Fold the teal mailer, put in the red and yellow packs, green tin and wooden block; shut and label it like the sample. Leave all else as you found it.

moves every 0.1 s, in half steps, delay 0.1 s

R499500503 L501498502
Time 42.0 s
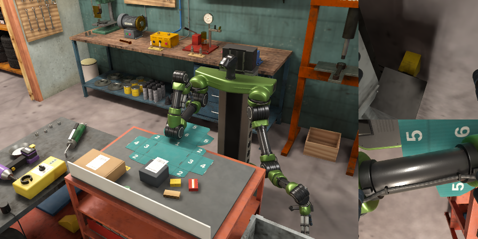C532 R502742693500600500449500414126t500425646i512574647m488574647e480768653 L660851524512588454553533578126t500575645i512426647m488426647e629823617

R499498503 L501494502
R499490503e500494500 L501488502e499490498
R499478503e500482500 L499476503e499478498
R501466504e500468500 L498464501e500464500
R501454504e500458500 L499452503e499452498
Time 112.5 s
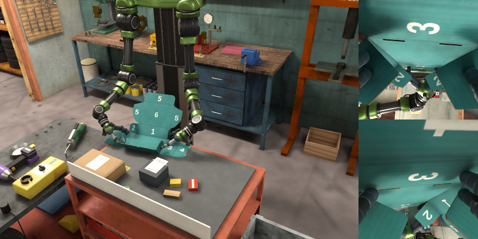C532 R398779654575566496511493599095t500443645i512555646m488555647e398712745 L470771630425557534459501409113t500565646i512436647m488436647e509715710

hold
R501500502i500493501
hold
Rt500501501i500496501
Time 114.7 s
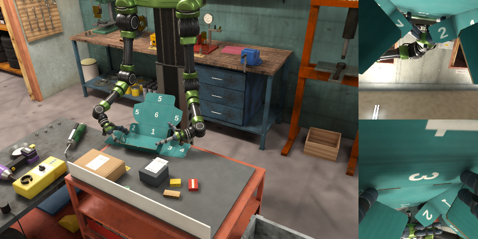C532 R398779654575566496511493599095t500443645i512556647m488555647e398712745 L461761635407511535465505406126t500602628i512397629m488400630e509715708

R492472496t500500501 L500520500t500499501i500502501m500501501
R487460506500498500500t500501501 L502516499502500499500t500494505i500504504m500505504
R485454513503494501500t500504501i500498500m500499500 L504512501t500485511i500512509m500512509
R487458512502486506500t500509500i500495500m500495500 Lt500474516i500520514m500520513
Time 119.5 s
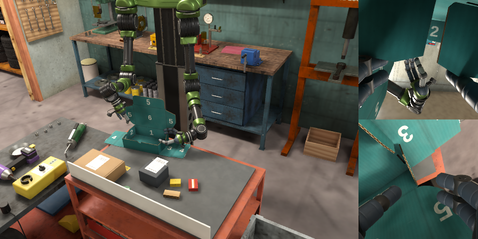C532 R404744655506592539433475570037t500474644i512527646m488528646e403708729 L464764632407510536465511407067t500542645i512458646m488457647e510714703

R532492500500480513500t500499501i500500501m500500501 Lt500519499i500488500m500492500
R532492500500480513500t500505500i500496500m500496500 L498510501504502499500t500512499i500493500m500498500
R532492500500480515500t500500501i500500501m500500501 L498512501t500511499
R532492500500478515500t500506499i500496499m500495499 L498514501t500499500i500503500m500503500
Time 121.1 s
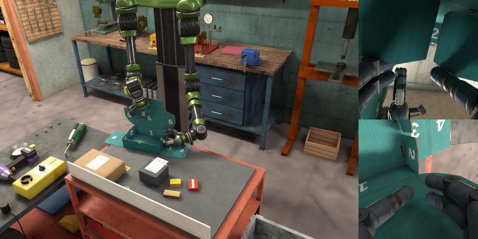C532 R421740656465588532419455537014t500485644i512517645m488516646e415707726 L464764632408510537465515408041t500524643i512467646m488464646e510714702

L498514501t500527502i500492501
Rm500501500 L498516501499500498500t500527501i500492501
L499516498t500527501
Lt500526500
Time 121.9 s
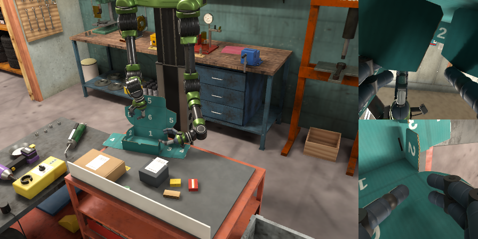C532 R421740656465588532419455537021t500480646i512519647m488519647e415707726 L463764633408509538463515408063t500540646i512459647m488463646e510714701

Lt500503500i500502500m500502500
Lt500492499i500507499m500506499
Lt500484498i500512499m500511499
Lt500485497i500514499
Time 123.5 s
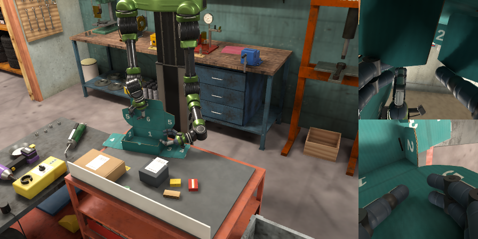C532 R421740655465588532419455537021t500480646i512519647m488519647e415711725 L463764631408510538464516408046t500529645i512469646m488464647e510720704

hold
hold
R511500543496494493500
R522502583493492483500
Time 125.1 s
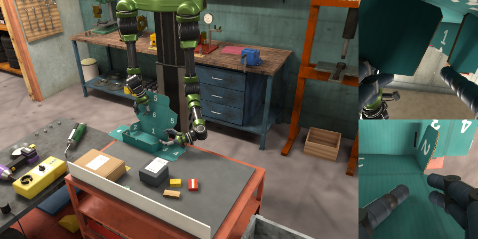C532 R427744674479595524412471537022t500480646i512519647m488519647e412720748 L464764631408510538464518408057t500535645i512458646m488464647e510720704

R420470414497528497500
R379504448510544480500t500496500i500504500m500503500
R347530482522556464500t500496500i500504500m500504500
R334544498526562456500
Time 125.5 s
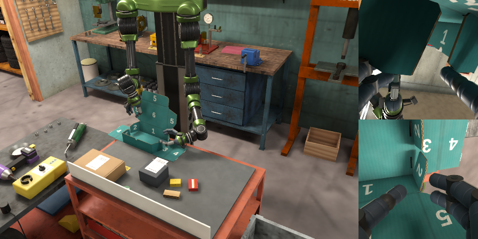C532 R415740661485595527418473550028t500477646i512522647m488522647e410716735 L464765631408510538464518408057t500535645i512458646m488464647e510720704

R332548505523568453500t500496500i500504500m500504500
R335554511519570454500m500503500
R346562518515572453500t500495500i500505500m500505500
R359574524511572455500t500497500m500503500
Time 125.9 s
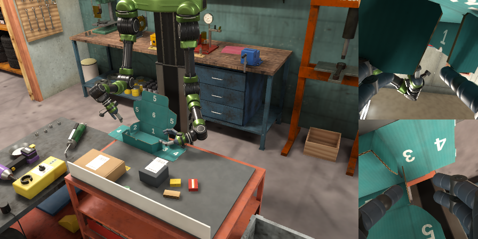C532 R389748662522590538436484575036t500473646i512526647m488526647e398715732 L464764631408510538464518408056t500534645i512459646m488464647e510720704

R376590533511574455500t500495500i500506500m500505500
R390604537511572455500t500497500i500503500
R411612537510566459500t500496500i500504500m500505500
R429616533508556466500
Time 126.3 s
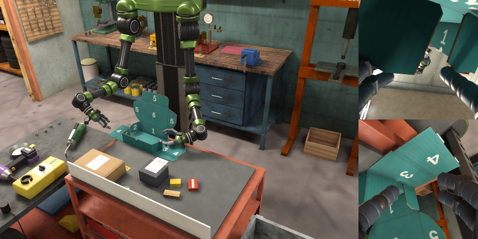C532 R370762667558577527467492594045t500468646i512531647m488531647e387713735 L464764631408510538464518408056t500534645i512459646m488464647e510720704

R455614525506538479500
R475608514m500501500
R497596505
R512580498
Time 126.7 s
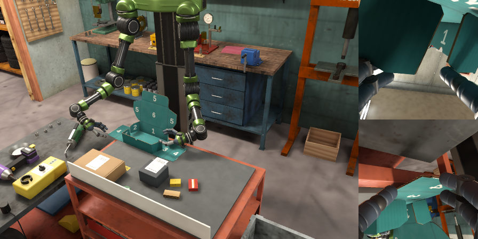C532 R363779670572567516486491599049t500466646i512533647m488533647e379711735 L464764631408510538464518408056t500534645i512459646m488464647e510720704

R529556493
R540532487 L498514507
R535514491
hold
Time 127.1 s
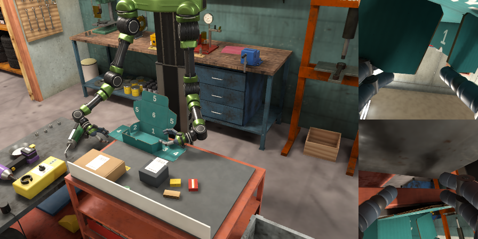C532 R367788669572568516486491599049t500466646i512533647m488533647e377709732 L464764631408510538464518408056t500534645i512459646m488464647e510720704

hold
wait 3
R502498499
R503498501
hold
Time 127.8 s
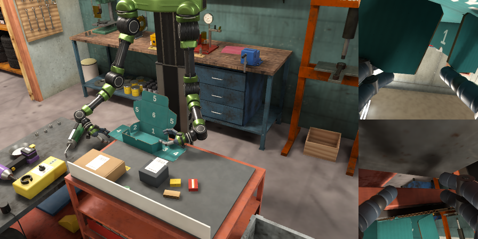C532 R368789668572568516486491599050t500466646i512533647m488533647e379710733 L464764631408510538464518408056t500534645i512459646m488464647e510720704

hold
hold
R485496513 L499504504498500501500
R468492525 L499496503m500499500
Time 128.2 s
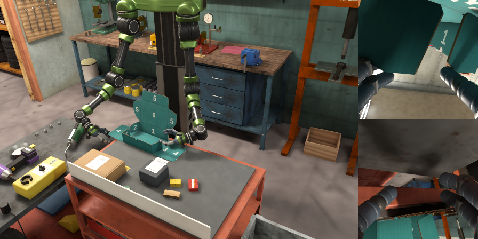C532 R369788669572568516486491599050t500466646i512533647m488533647e379711733 L464764631408510538464518408056t500535645i512459646m488464647e510720704

R459478530 L499490503497502499500t500504500m500498500
R461462529 L499484503495504497500t500505500i500500501m500497500
R473434521 L501480502492504494500t500509500i500495500m500493500
R490416514500502500500t500496500i500504500m500503500 L503478501489506493500t500505500i500497500m500496500
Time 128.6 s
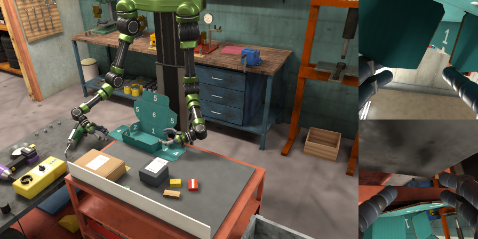C532 R363785673572568516486491599050t500466646i512533647m488533647e378711735 L463763631409512539463518409060t500538645i512461647m488462647e510721705

R521424506500508500500 L503480501489506493500t500510500i500493500m500492500
R551448503499518498500 L503480501492506494500t500504500i500497500m500497500
R578470500499524498500t500495500i500506500m500506500 L501480502492506494500t500508500i500492500m500492500
R588478499499528498500i500504500m500504500 L504482499491506492500t500503500i500496500m500496500
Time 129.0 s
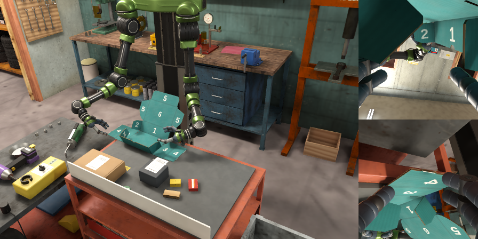C532 R366774673572568512492491599056t500463646i512536647m488536647e384715741 L463760631410518541461514409074t500547645i512455647m488455647e510721706

R592480500501530497500t500493500i500507500m500508500 L524486484486510488500t500509500i500490500m500490500
R594478497501530496500t500497500i500503500m500503500 L546492466480514483500t500503500i500496500m500496500
R592480498499530496500t500492500i500508500m500508500 L559502454474520477500t500510500i500489500m500489500
R587482497499530498500t500496500i500504500m500504500 L559514448467524470500t500504500i500496500m500496500
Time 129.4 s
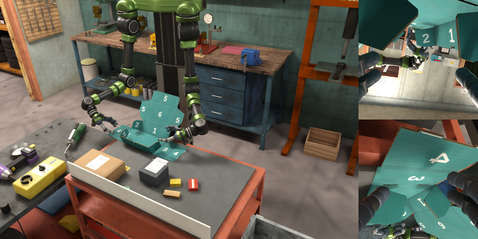C532 R380771673574567500508491599068t500457646i512542647m488542647e397719752 L467758629414527544457510410088t500553645i512448647m488448647e510720704

R582488499499530498500t500491500i500509500m500509500 L547530449456534460500t500511500i500489500m500489500
R575492499498528501500t500496500i500504500m500504500 L533540452447538454500t500513500i500487500m500487500
R566498502494522506500t500491500i500509500m500509500 L519532467456532461500
R555502501490516514500
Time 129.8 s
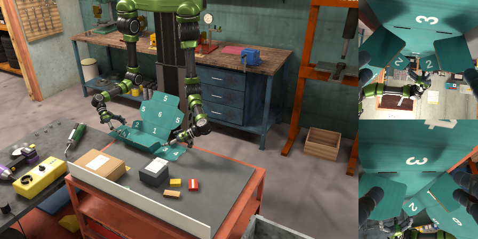C532 R393769672573567488523491597082t500449646i512549647m488549647e407721763 L475764620431554548443500418115t500566646i512434647m488435647e512718693

R537502503492510513500
L500500500497502497500
hold
hold
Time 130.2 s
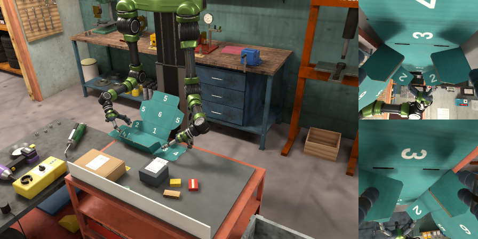C532 R399769672568571482529497596094t500444646i512555647m488555647e413721771 L476765619438563547438498421123t500570645i512430647m488430647e511718691

hold
hold
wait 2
R499498504 L501498504
hold
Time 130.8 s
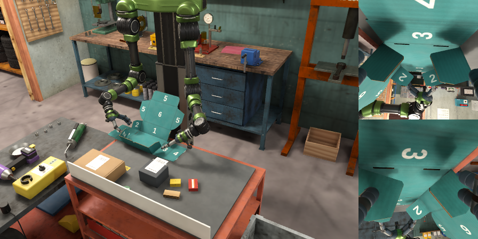C532 R399769672568571481529497596094t500444646i512555647m488555647e413721771 L476765619438563547438498421123t500570645i512430647m488430647e511718691

hold
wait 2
R499500503 B500501499
R496500501500498500500 L499500504 B499503498
R496500499 L497500505500498500500 B499505496
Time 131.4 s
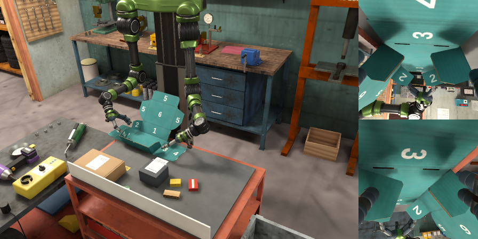C532 R399769672568571481530497595094t500444646i512555647m488555647e413721771 L476765619438563547438498421123t500570645i512430647m488430647e511718691

R493498498500496500500 L498500507 B498507495
R493498498 L498498507500496500500 B498508493
R488498495498496501500 L497500509500496500500 B497510491
R486500496500496500500 L495498510500496500500 B497512490
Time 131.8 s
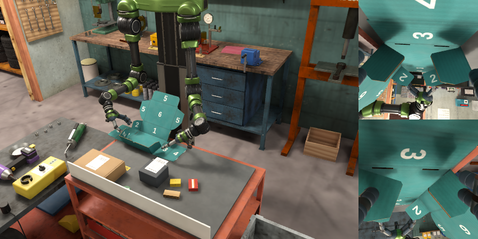C532 R399769672568571482529497596094t500444646i512555647m488555647e415721770 L476765619438563548438498422123t500570645i512430647m488430647e513718691

R482500495500494500500 L493498511500494500500 B497514489
R482500495500494500500 L493498511500494500500 B497514488
R481498493500494500500 L493500511500494500500 B496515487
R479500494500494500500 L492500513500494500500 B496516487
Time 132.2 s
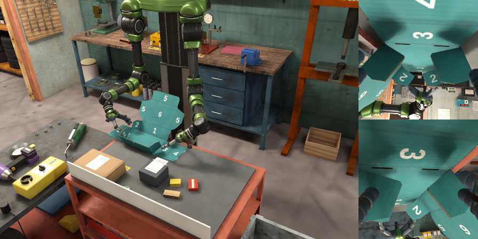C532 R399769672568571481530497595094t500444646i512555647m488555647e419721768 L476765619439563548438498422123t500570645i512430647m488430647e516719691

R479498494500492500500 L492498513498494501500 B496516487
R479498492 L492498513500492500500 B496516487
R479498492500492500500 L492498513500492500500 B496516486
R477498495 L492500513500492500500 B496516486
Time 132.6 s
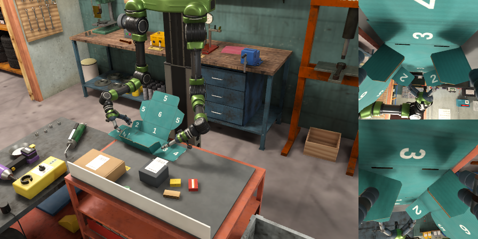C532 R399769672568571481530497595094t500444646i512555647m488555647e423721764 L476765619439563548437498422123t500570645i512430647m488430647e520720692

R479500494501492502500 L494498513500494500500 B496516487
R480500496500494500500 L494498513500494500500 B496515488
R482498495500494500500 L493498511500494500500 B496514489
R484500495500494500500 L493500511 B497512490
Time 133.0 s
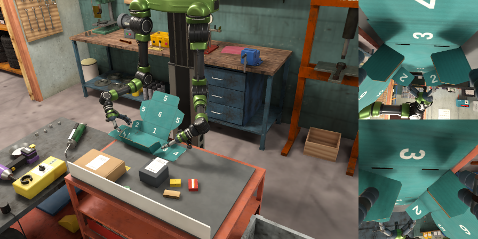C532 R399769672568571481530497595094t500444646i512555647m488555647e426721761 L476765619439563548437499422123t500570645i512430647m488430647e524720692

R484498497 L493498511500496500500 B497511491
R486500496500496500500 L495500510500496500500 B498509492
R489500497 L494498508 B498507494
R491498499498498501500 B499505496
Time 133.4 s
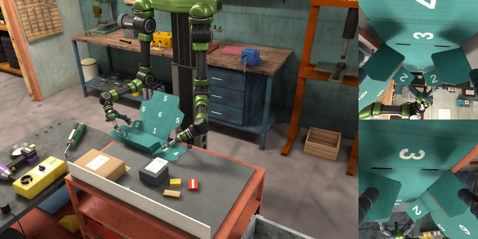C532 R399769672568571481530497595094t500444646i512555647m488555647e429721759 L476765619439563548437499422123t500570645i512430647m488430647e526720692

L497498505498498501500 B499503497
hold
hold
hold
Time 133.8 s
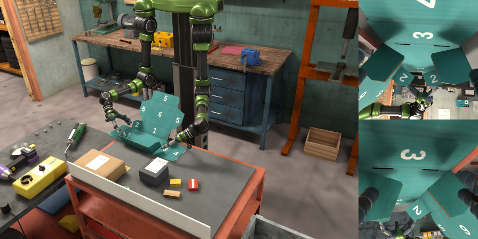C532 R398769672567571481530497595094t500444646i512555647m488555647e429720758 L476765619439563548438498422123t500570645i512430647m488430647e527721692

hold
R501500502 L501500502
Re497484497 Le499484496
Re497472497 Le500472494
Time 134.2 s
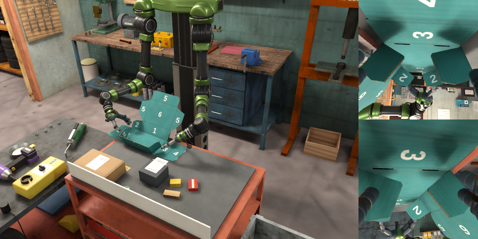C532 R398769672568571481530497595094t500444646i512555647m488555647e429720758 L476765619438563547438498422123t500570645i512430647m488430647e527721692

Re494460495 Le499460492
Re494460495 Le499460492
Re494466495 Le499466492
R501498502 L501498502
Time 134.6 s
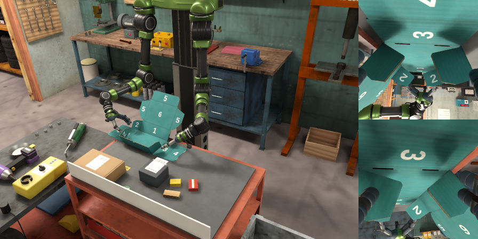C532 R398769672568571481530497595094t500444646i512555647m488555647e429716758 L476765619438563547438498422123t500570645i512430647m488430647e527716692

hold
hold
hold
R507514496502512493500t500502500i500498500m500498500 L494508508t500499500i500501500m500501500
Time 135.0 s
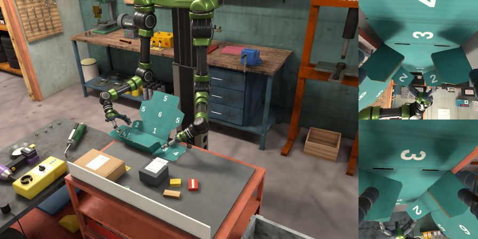C532 R398769672568571481530497595094t500444646i512555647m488555647e428713758 L476765619438563547438498422123t500570645i512430647m488430647e527713691

R512528492505524488500t500504500i500497500m500497500 L486518515502500499500t500494502i500504501m500504501
R517540488505532484500t500502500i500498500m500498500 L477528520t500497500i500503500m500503500
R517542486505530484500t500504500i500497500m500497500 L476530522503500501500t500496500i500504500m500504500
R519540486503522489500t500513500i500490500m500490500 L474532523503500501500t500498499i500503499m500503499
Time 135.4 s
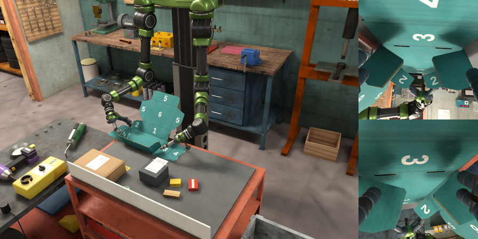C532 R400773671569567474540493591089t500446646i512553647m488553647e429713758 L473768621439563548438499422116t500566646i512433647m488434647e527713692

R519536486t500503500i500497500m500498500 L474530523503500501500t500497499i500504499m500503499
R516532491t500510500i500492500m500491500 L475522521503500501500t500496500i500504500m500504500
R513528494t500494500i500504500m500504500 L479512519503500501500t500495500i500505500m500505500
R508520498501500502500 L480502517t500495500i500505500m500505500
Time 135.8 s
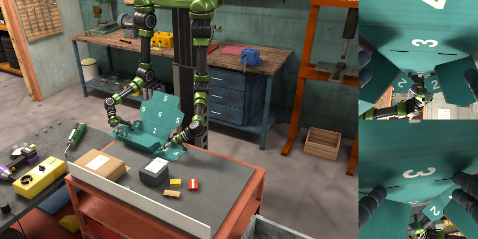C532 R402779668570565470547491588075t500455646i512546647m488547647e430713758 L469773625438562549437499422108t500563646i512438647m488438647e527713693

Rt500490500i500506500 L480500517501500504500t500495500i500505500m500505500
Rt500489499i500506500 L473500521502502508500t500496500i500504500m500505500
Rt500487499i500507500 L462500527503502510500t500495501i500504501m500504501
Rt500486499i500508500 L457502529t500497500i500503500m500503500
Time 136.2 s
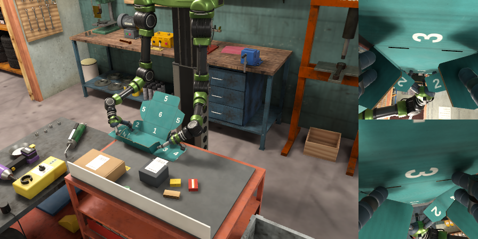C532 R402779668569565469547492588077t500454646i512547646m488551647e429713758 L465773628437560550437499422097t500557646i512443647m488444647e526713694

Rt500486499i500509500 L455502529t500494500i500505500m500505500
Rt500486499i500509500 L455502529t500486500i500511500m500511500
Rt500486499i500509500 L457504529t500482500i500514501m500514501
Rt500487499i500510500 L457508529502496499500t500491501i500507501m500507501
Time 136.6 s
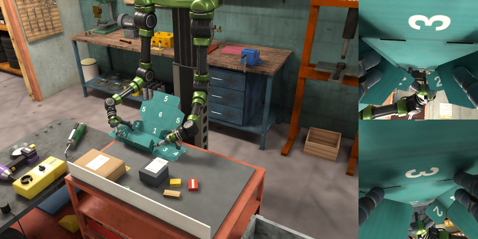C532 R403779668569565469547492588083t500450645i512549646m488551647e429713758 L458773632436558551437498423080t500548646i512451647m488451647e526714696

Rt500487499 L458510526503492497500t500503500i500498500m500499500
Ri500508500 L457512524505490496500t500521499i500483499m500484499
L460510519505490496500t500509499i500498499m500498499
Rt500495499i500503500 L481504506503496497500t500511499i500493499m500492499
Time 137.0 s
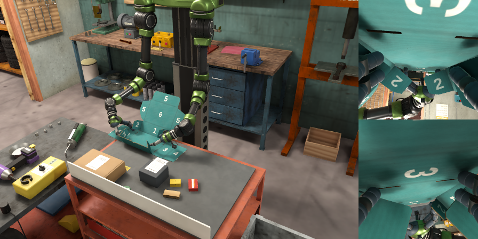C532 R403779668569565469547493588090t500445645i512554646m488551647e430713758 L452775636435558549440500420085t500551646i512449647m488449647e527714699

Rt500505500i500495500m500497500 L507496489502504499500t500509499i500493499m500495499
Rt500513500i500489500m500492500 L533490473500510500500t500516499i500484499m500488500
Rt500518500i500485501m500488500 L552486460500510500500t500509499i500490499m500496500
Rt500515501i500485501m500492500 L564482452t500509499i500490499m500496500
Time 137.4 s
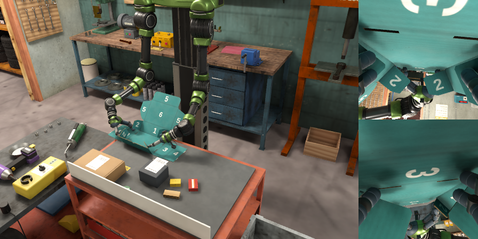C532 R403779667569565469547493588087t500447645i512556646m488547647e430713758 L453774635436558551438501421105t500563645i512440647m488441647e526714698

Rt500510501i500488501m500498500 L569482453t500504499i500494499
Rt500504501i500491501m500504500 L554486464i500500501
Rt500501501i500493501m500506500 Lt500498501i500503501m500500501
Rt500500501i500495501m500506500 Lt500490503i500509502m500505501
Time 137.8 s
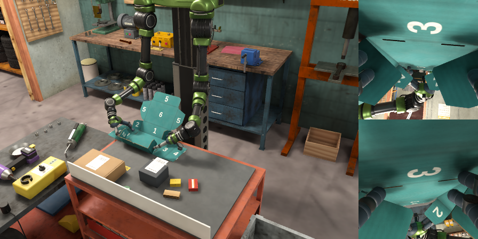C532 R402779667569565469547492588079t500452645i512553646m488543647e429713758 L463772628437558552437501422114t500568644i512435646m488440647e526713693

Rt500499501 Lt500494501i500504500m500499500
Rt500499500i500496500m500503500 Lt500493502i500504501m500504501
Rt500498500i500497500m500503500 Lt500500499i500499499m500497499
hold
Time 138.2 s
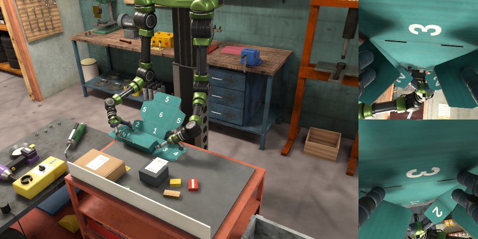C532 R403779667569565469547492588082t500451646i512552646m488548647e429713758 L463772627437558552437502423102t500560647i512441647m488442647e526713692

Rt500498500i500498501
L497500499
hold
hold
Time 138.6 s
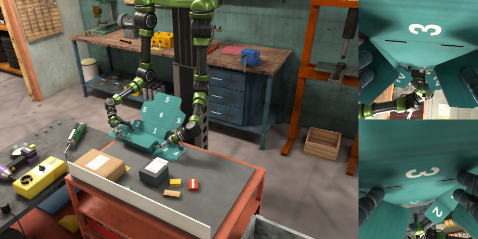C532 R403779667569565469547492588083t500451645i512552646m488549647e430713758 L463772627437558552437502423105t500562646i512439646m488439647e526713692

Rt500498500
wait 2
R503506503502500499500 L497482505523494526500t500508500i500492500m500492500
R501498504500500500500 L494462513543490549500t500506500i500496500m500496500
R489496512502500499500 L487452519556486564500t500511500i500489500m500489500
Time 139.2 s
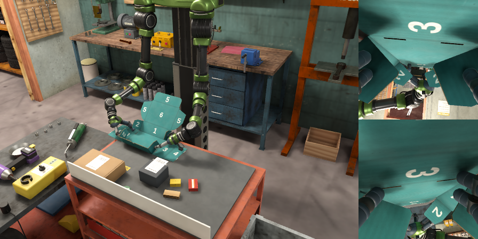C532 R403779667569565469547492588083t500450645i512552646m488549647e429713758 L463771628434551554438502422113t500565646i512436646m488435647e526713692

R481498521504500499500i500499500 L479450526553486561500t500515496i500484496m500485496
R481506521m500501500 L468456531537490543500t500522490i500477490m500477490
R492516515503500501500t500498501i500501500m500502500 L461466536t500526484i500473485m500473485
R501518508i500501500 L467488529507498510500t500521485i500478486m500478486
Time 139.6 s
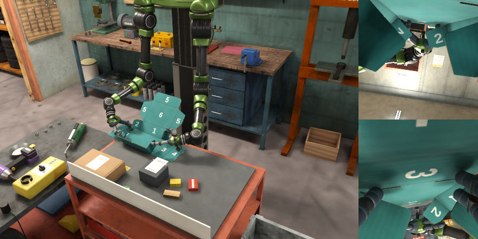C532 R400779669570565470547491588084t500449645i512551647m488550647e429713758 L459762631420514558442505419126t500584640i512417641m488417641e526713688

Rt500498500 L479510519
R502518506t500497500 L492524507t500506496
L496526501t500501500i500499499
L499520498t500497502i500501501m500502501
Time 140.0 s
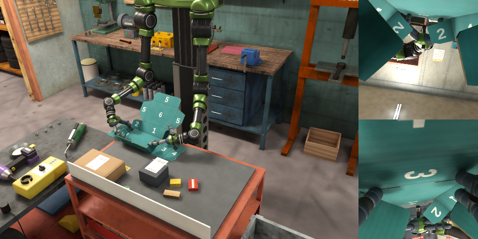C532 R400779669569565469547492588085t500449646i512551646m488551647e429713758 L456763634419510558442505418126t500600629i512399630m488400630e525713690

Ri500501500 L499516498501500497500t500490507i500505504m500505504
L502512499t500480512i500513509m500512509
Rt500496500 L502512499t500470515i500521514m500520512
L502512499505500496500t500471513i500522513m500519511
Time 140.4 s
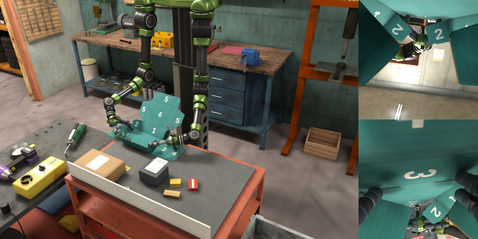C532 R400779670569565469547492588085t500448646i512550646m488551647e429713758 L456763634419510557443503418126t500590636i512401631m488406635e525713688

Ri500503501 L501512497t500469510i500529513m500524509
L501510496503500497500t500473509i500533515m500525509
L501510496501500497500t500483505i500528512m500517506
L501508496t500500502i500517508m500503502
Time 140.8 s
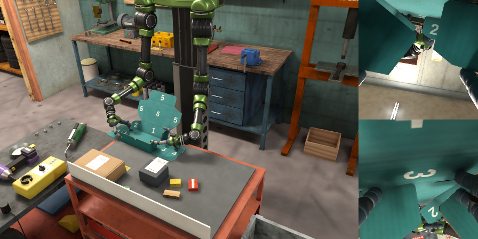C532 R400779670569565469547492588085t500448646i512550647m488551647e429713758 L457764633419510558443508418113t500556649i512418641m488434648e525713688

Ri500504500 Lt500516497i500508504m500493499
L499510498494500502500t500531490i500493497m500480492
L499510498t500521494i500502502m500491498
Rt500496499i500505500 L501512496497500499500t500525490i500496499m500489496
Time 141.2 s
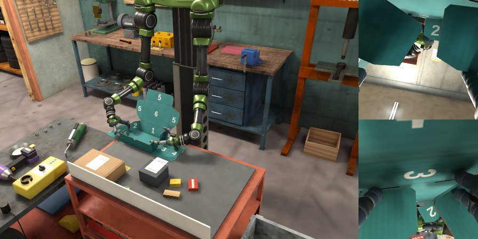C532 R400779670569565469547492588085t500448646i512550647m488551647e429713758 L457763633419509558442508419126t500567648i512421643m488426646e525713687

Lt500516493i500503502m500498500
Lt500514493
Ri500506500 L499514498t500502499i500506503m500502501
Rt500496500 L499514498t500490505i500510504m500506503
